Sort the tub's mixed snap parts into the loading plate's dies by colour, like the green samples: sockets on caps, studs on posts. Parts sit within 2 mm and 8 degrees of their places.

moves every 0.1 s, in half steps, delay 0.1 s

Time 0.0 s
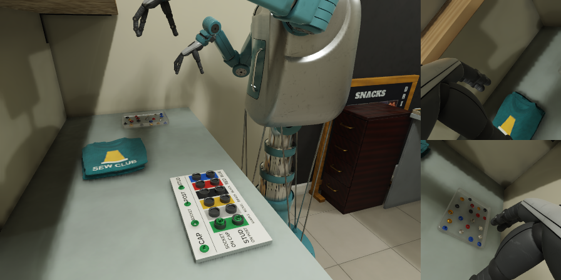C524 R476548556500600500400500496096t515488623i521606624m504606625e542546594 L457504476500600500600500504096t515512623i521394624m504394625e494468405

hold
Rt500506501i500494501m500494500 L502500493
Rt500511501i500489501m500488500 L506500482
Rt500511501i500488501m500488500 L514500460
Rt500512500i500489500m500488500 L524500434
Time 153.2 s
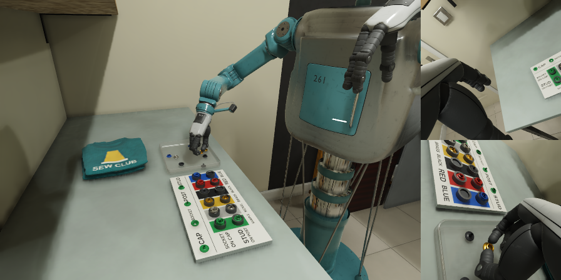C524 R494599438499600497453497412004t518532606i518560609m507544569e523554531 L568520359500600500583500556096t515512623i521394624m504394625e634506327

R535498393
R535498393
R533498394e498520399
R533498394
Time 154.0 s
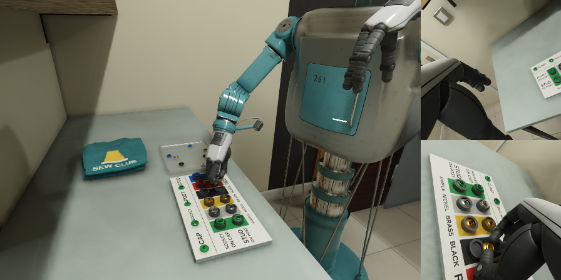C524 R507598395499600497453497412004t518532606i518560609m507544569e525562489 L568520359500600500583500556096t515512623i521394624m504394625e634506327

R517510448
R510516471
R504516489
hold
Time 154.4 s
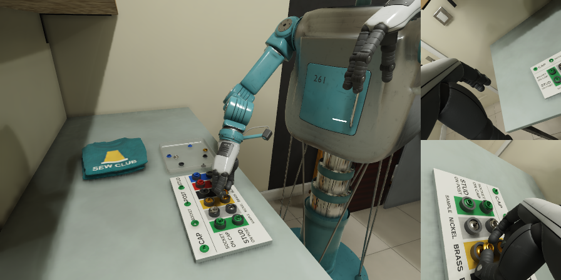C524 R510601388499600497453497412004t518532606i518560609m507544569e528562482 L568520359500600500583500556096t515512623i521394624m504394625e634506327

hold
hold
R500506500
R500510500
R500512500
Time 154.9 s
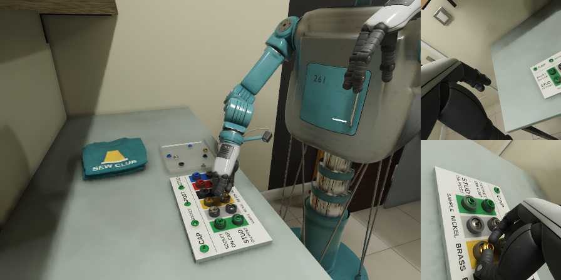C524 R510602388499600497453497412004t518532606i518560609m507544569e528563483 L568520359500600500583500556096t515512623i521394624m504394625e634506327

R500508500
R500506500
hold
R500502500
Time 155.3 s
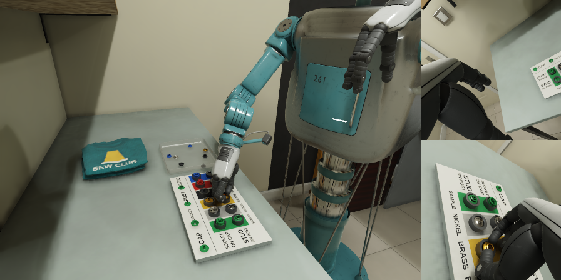C524 R510603387498600497453496412004t518532607i518560608m507544569e528563483 L568520359500600500583500556096t515512623i521394624m504394625e634506327

hold
Rt500501499m500500499
Rt500501500i500499500
Rt500499500i500501500m500500501
Rt500498500i500502500m500500501
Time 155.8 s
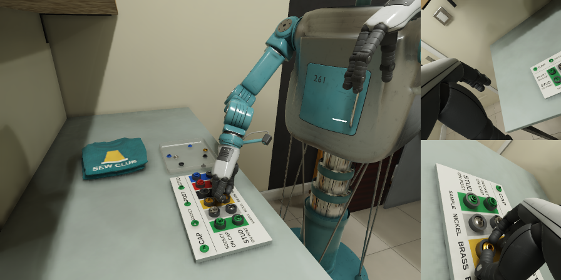C524 R510603387499600497453496412005t518532607i518560608m507544569e528563483 L568520359500600500583500556096t515512623i521394624m504394625e634506327

Rt500497501i500503500
Rt500497501i500503500
Rt500495500i499507500m500500501
Rt499494500i499505500m500500503
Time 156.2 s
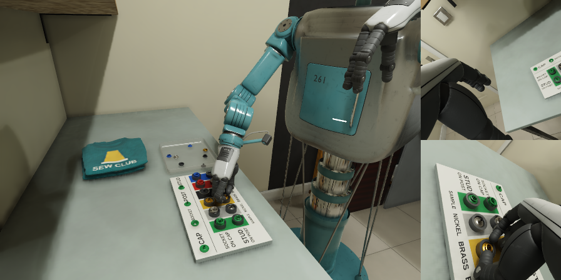C524 R510603387499600497453497412010t518529606i518564608m507544570e528563483 L568520359500600500583500556096t515512623i521394624m504394625e634506327

Rm500500503
Rt499497500m500500503
R498498501t500501500i500499500
R498488504t500503500
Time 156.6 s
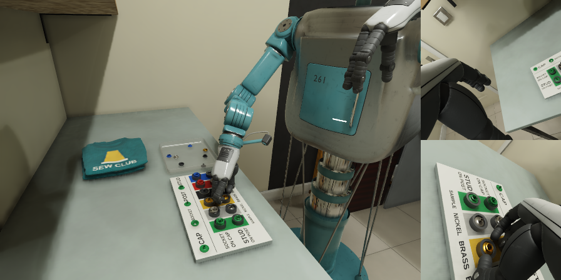C524 R510603388499600497453497412015t517525606i517567608m507544573e528563483 L568520359500600500583500556096t515512623i521394624m504394625e634506327

R492478512
R475478536499500498500m500500501
R456482561
R444490581498498497500
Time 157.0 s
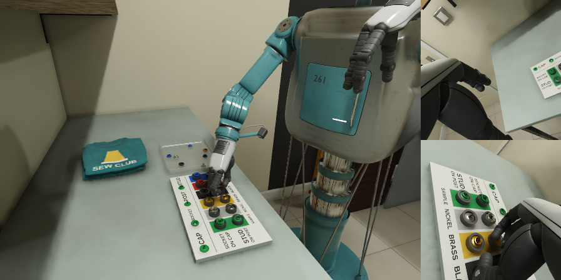C524 R505599395499600496453496412012t517528606i517566608m507544574e525562489 L568520359500600500583500556096t515512623i521394624m504394625e634506327

R438494588499498496500
R434496594499500496500
R434496594499500496500e476474586
R434498594499500496500
